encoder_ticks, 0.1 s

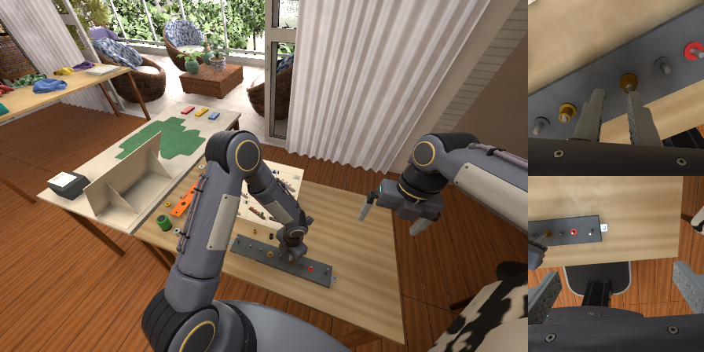R joints -14 13 5 97 -20 78 25, 412 -171 1159, 0 0 -100, 0 -100 0, 110. L joints -16 55 5 112 -51 31 35, 388 52 847, 0 0 -100, -54 -84 0, 23. Torso joints 581. Base. Camera 49 27 1597, 66 25 -71, 35 -94 0
1890,2194,2107,3150,1815,2935,2329,110,1869,2673,2108,3323,1463,2395,2447,23,581,0,0,2048

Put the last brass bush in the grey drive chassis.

1889,2194,2107,3150,1815,2935,2329,110,1943,2630,2120,3323,1472,2419,2428,34,581,0,0,2048
